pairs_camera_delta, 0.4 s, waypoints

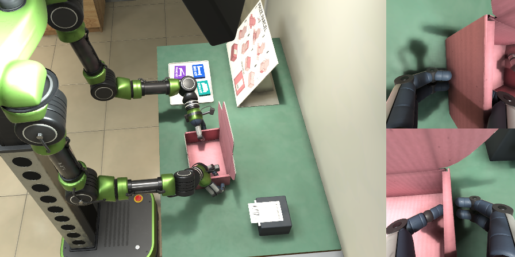R 110 216 1595, 67 37 64, 14 79 -59, 17, tips 0 -18 130, 12 16 130, -12 16 130. L 46 47 1729, 32 84 43, -2 46 -89, 10, tips 0 20 127, 12 -7 125, -12 -8 129. Base. Camera 1434, -3 -59 -80

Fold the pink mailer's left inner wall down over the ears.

R: position x=+0 y=+3 z=+5 rotation rx=+0.3 ry=+0.9 rz=-0.8 grip=+1 thumb thumb_x=+0 thumb_y=+0 thumb_z=+0 index index_x=+0 index_y=+0 index_z=+0 middle middle_x=+0 middle_y=+0 middle_z=+0 | L: position x=+2 y=+2 z=+2 rotation rx=+5.4 ry=-1.4 rz=-1.2 grip=+2 thumb thumb_x=+0 thumb_y=+2 thumb_z=+0 index index_x=+0 index_y=-2 index_z=-1 middle middle_x=+0 middle_y=-2 middle_z=+0 | base forward=+0 left=+0 turn_left=+0.0
